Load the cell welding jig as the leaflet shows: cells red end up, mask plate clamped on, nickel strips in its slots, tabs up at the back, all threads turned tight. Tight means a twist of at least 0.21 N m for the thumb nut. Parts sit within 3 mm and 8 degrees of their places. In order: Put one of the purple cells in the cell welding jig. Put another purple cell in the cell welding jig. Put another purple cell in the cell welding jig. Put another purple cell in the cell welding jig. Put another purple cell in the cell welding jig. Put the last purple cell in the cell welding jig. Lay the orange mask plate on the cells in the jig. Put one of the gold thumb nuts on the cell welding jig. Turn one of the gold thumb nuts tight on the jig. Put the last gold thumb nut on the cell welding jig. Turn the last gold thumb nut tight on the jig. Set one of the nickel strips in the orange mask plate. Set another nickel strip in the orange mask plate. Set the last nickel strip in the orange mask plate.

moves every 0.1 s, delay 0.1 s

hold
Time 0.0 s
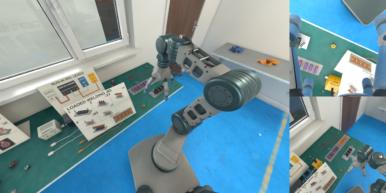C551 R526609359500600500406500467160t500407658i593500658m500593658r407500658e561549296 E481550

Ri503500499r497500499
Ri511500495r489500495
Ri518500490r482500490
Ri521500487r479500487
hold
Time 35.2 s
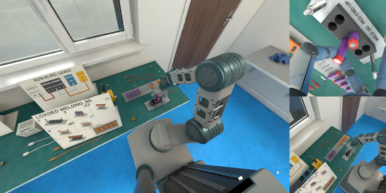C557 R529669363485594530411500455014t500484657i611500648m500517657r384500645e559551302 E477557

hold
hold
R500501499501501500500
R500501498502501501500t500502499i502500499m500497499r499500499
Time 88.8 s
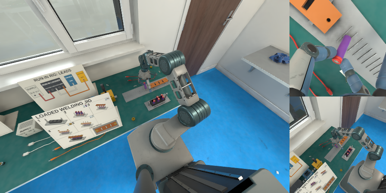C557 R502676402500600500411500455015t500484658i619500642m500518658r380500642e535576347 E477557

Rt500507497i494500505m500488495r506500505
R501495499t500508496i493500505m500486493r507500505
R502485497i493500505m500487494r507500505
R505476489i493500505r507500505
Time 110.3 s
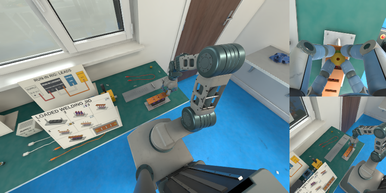C557 R551664368500600500483500401022t500480657i521500657m500521657r480500657e561550316 E477557

R500502500
R499504500
R499504501
R500503501
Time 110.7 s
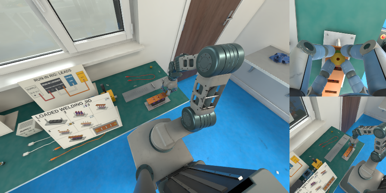C557 R550665368500600500483500401022t500480657i521500657m500521657r480500657e561551317 E477557

R500502500
R500502499
R500502500
Ri488500494m500487494r510500496
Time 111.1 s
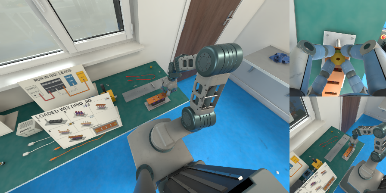C557 R550666368500600500483500401022t500480657i521500657m500521657r480500657e561551317 E477557

hold
hold
R500500501500524500500
R500500501500548500500
R499501501500558499500e500502499
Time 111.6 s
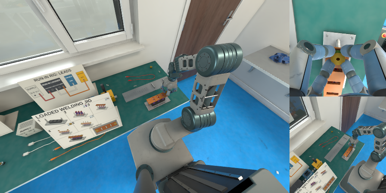C557 R551666368500600500461500408022t500480657i521500657m500521657r479500657e561551318 E477557

R499501501500558499500
R500500500500558500500
R500501501500558500500
R499500501500558500500
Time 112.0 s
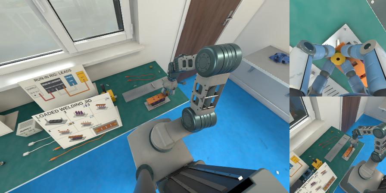C558 R551666368500600499405500469022t500480657i521500657m500521657r480500657e561551318 E477557

R499500501500558500500
R499501501500558500500
R499500501501558500500
R499500501500558500500
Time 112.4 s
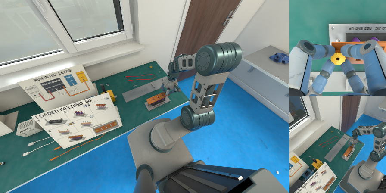C557 R551666368500600499415501552022t500480657i521500657m500521657r480500657e560550318 E477557

R499501501500558501500
R499501501500558500500t500507497
R499500501500558500500e501501499
R499501501500558500500
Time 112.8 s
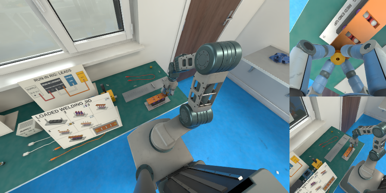C557 R551666368500600500484500599022t500479657i521500657m500521657r480500657e560550319 E477557

R500500500501557500500
R499501501500557500500
R499501501500558501500
R500500501501558501500
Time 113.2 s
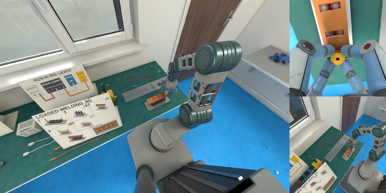C557 R551666368500600500563500577022t500479657i521500657m500521657r479500657e560549319 E477557

R500500501500558500500
R500501501500558500500
R500501501500558500500
R500500500500558500500e500500500
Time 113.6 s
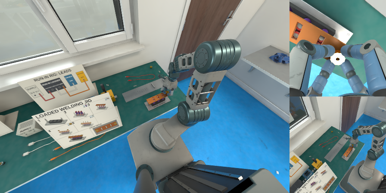C557 R551666368500600500600500503022t500479657i521500657m500521657r479500657e558548320 E477557

R500501500500558500500t500505498i492500496m500491496r509500496
R500501500500558500500t500502500i497500499m500497499r503500499
R500501500500554499500t500499500i501500500m500501500r499500500
R500501500500534499500t500497500i503500500m500503500r496500500
